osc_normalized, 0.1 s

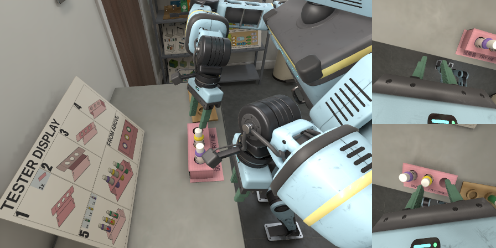R 445 83 137, 24 11 -97, 45 -89 1, 54. L 362 320 141, 15 0 -99, 3 -100 0, 36. Base. Camera 437 568 594, 7 -71 -70, -100 -1 -9

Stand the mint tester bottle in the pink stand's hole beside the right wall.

[-0.005, -0.143, 0.004, 0.003, -0.006, 0.011, 0.02, 0.000, 0.000, 0.000, 0.000, 0.000, 0.000, 0.35, 0.000, 0.000, 0.000]
